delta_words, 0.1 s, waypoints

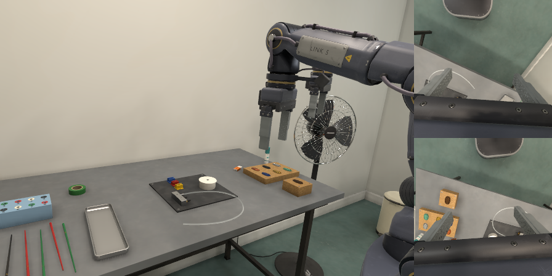R 379 124 930, 0 100 0, -56 0 -83, 110. L 170 154 636, 0 100 0, -56 0 -83, 110. Base. Camera 1309, 2 25 97, 100 -6 0

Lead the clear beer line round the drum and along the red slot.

R left 2 near 1 tipaway 0 L left 2 near 1 tipaway 0 B533522497
